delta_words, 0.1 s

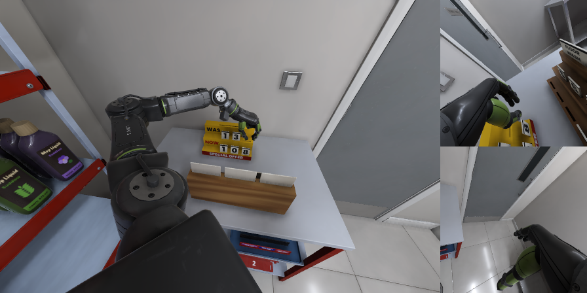R 447 79 -66, 0 100 0, 84 0 55, 96, tips 15 -12 123, 21 106 124, 4 106 125, -13 107 122, -28 104 102. L 129 389 505, 18 98 0, -98 18 1, 14, tips 15 -32 124, 23 -61 125, 6 -61 126, -10 -40 66, -21 -39 59. Base. Head 57 41. Camera 579, 0 66 75, 100 0 0

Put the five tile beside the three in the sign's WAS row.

R right 0 tipaway 0 L right 19 near 42 cw 24 tipright 1 open 1t500500500i500500500m500500500l499500500 B500500500 E499500
